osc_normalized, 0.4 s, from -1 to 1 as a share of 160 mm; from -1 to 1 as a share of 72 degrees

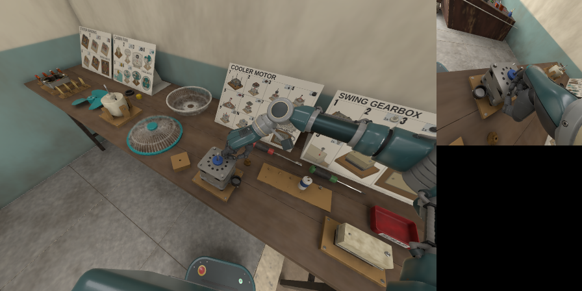R 453 22 115, -6 12 -99, -34 93 14, 7, tips 17 31 107, 18 63 108, 6 44 74, -10 40 66, -22 40 58. Base. Camera 129 12 563, 63 13 -76, 20 -98 0

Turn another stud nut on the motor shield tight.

[-0.013, 0.008, 0.000, 0.040, -0.082, 0.646, 0.87, 0.000, 0.000, 0.000, 0.000, 0.000, 0.000, 0.000, 0.000, 0.000, 0.000, 0.000, 0.000, 0.004, -0.006, 0.009, 0.000, 0.000, 0.000]
